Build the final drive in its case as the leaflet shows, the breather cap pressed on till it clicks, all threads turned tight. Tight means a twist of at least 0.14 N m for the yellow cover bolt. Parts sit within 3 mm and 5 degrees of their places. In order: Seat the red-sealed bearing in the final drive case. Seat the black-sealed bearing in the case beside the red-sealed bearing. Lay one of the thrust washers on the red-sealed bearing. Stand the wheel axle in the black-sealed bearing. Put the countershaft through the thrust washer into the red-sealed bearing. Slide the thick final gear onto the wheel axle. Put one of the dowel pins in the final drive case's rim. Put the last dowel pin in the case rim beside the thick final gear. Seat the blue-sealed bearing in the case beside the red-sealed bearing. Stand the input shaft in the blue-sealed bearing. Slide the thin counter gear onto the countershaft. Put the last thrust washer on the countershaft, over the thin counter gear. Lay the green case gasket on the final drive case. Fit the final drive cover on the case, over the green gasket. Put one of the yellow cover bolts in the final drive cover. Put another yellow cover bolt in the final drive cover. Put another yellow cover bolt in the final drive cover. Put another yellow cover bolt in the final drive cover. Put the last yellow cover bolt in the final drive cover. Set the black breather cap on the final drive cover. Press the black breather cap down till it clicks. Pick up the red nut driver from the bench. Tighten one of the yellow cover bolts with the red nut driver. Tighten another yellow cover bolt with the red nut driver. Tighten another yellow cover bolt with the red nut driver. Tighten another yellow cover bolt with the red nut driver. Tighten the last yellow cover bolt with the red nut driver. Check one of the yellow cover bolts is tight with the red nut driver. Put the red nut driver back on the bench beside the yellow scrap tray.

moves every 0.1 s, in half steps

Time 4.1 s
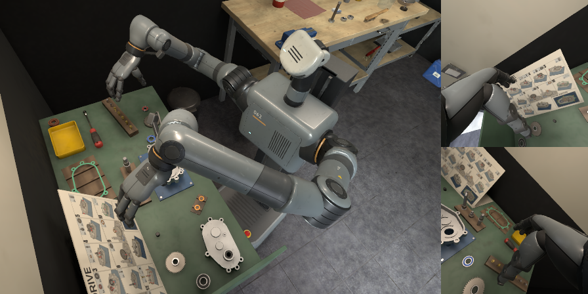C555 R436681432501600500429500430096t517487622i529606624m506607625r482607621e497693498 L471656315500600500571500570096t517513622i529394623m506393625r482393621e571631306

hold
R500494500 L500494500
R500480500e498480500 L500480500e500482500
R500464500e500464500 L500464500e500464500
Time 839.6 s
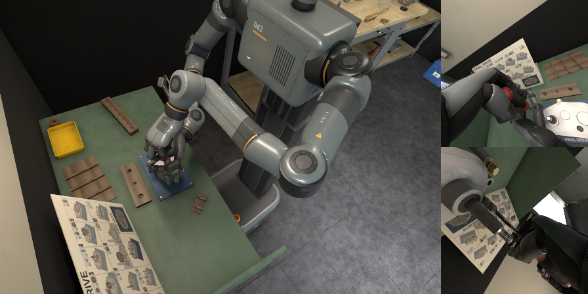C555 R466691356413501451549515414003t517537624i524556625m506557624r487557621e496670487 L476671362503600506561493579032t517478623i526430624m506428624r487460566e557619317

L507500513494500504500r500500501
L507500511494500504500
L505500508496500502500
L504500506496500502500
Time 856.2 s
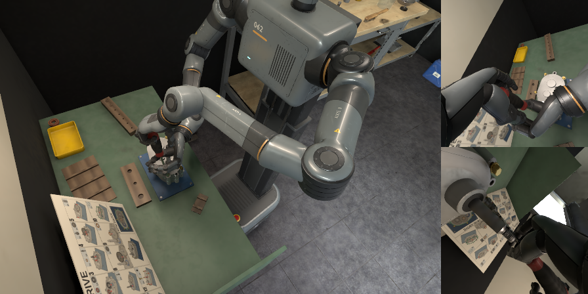C555 R466691357413501450549515414004t517536624i524556625m506557624r487557621e495670487 L473670368510599492594488469054t517488624i527418625m506418625r487460567e563608312

L500498500508568497500
L500498498504552496500t500496500i500504500m500504500
L500498500504532496500t500495500i500503500m500503500
L500500502502516498500t500500499i500501500m500501500
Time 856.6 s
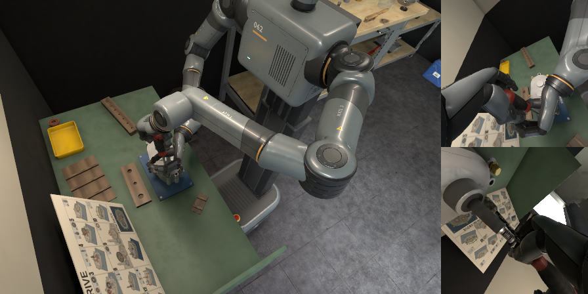C555 R466691357413501450549515414003t516537623i524556625m506557624r487557621e495670487 L472670368510599493579488439048t517485624i526421625m506421625r487460567e563606312

Lt500496500i500505500m500505500
Lt500496500
Lm500505500
Lt500496499m500502499
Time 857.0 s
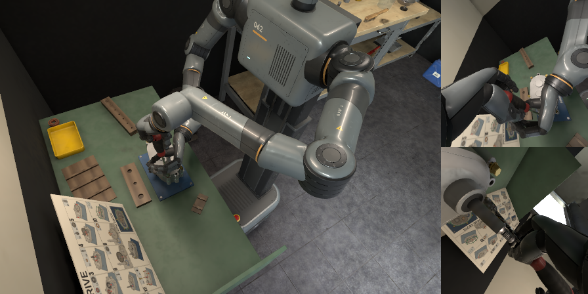C555 R466691357413501451549515414003t516537623i524556625m506557624r487557621e495670487 L473670368509599493578488439040t517481624i526425625m506425625r487460567e563606312

Lt501487498i499507499m500507499r500500498
L500500498t500498500i500503500m500502500r500499500
L504498496502500500500t500496500i500503500m500502500r500500499
L506498496502500502500t500503501i500499501r500500501
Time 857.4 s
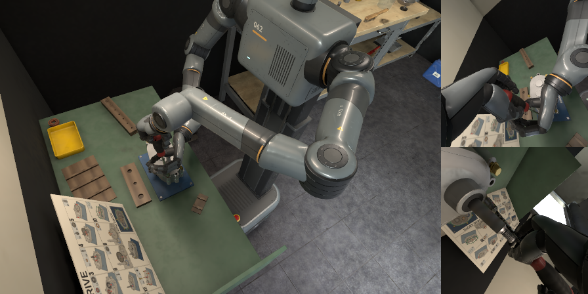C555 R466691357413501450549515414003t516537623i524556625m506557624r487557621e495670487 L473670367509599493578489439031t517476623i526429625m506428624r487459566e564606312

L508500495502500502500
L509500493504500504500t500502500
L509498493504500504500
L509498493504500504500
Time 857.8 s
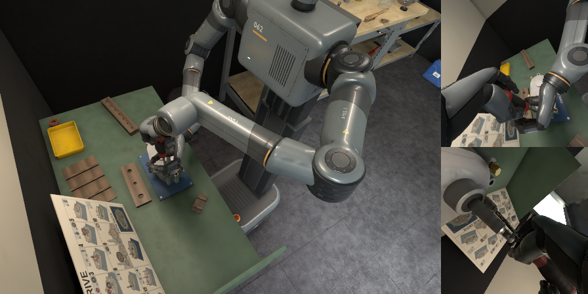C555 R466691357413501450549515414003t516537623i524556625m506557624r487557621e495670487 L475670366506600495578492438033t517478624i526428625m506429624r487460567e567607310

L511498493504500504500i500500499
L511500491504500506500
L511500493504500506500
L511500493504500504500
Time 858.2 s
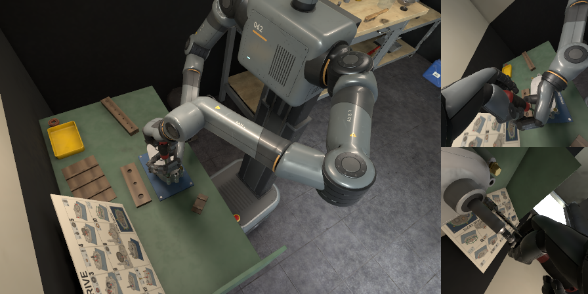C555 R466691357413501450549515414003t516537623i524556625m506557624r487557621e495670487 L477670364502600498579497438033t517478623i526428624m506429624r487460567e572607309

L506500494504500502500
L504500496504500502500
hold
hold
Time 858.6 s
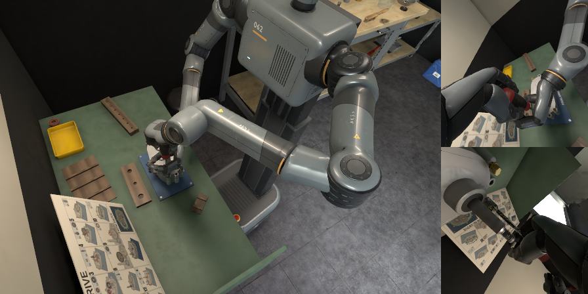C555 R466691357413501451549515414003t516537623i524556625m506557624r487557621e495670487 L478670364501600500579500438033t517478623i526428624m506429624r487460567e574608308

hold
Lt500505500i500495500m500495500
L498500502
hold
Lm500498500
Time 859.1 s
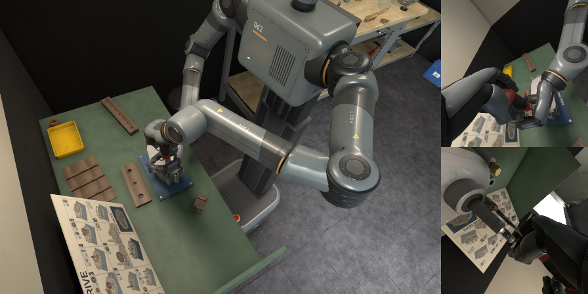C555 R466691357413501451549515414003t516537623i524556625m506557624r487557621e495670487 L477670364501600500579500438042t517483623i526424624m506424624r487460567e574608308

Lt500501500
hold
hold
hold
